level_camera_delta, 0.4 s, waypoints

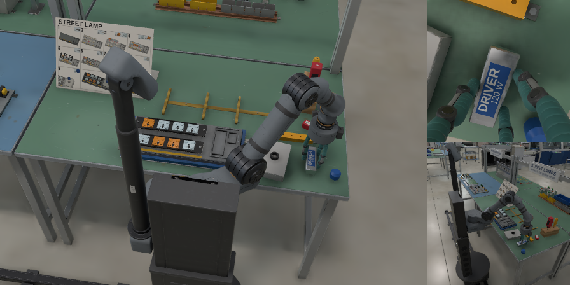R 437 1418 1148, 0 100 1, 62 -1 78, 57. Base. Camera 1453, 3 76 65, 100 -3 0

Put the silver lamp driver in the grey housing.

R479437503499500500490 B500501500
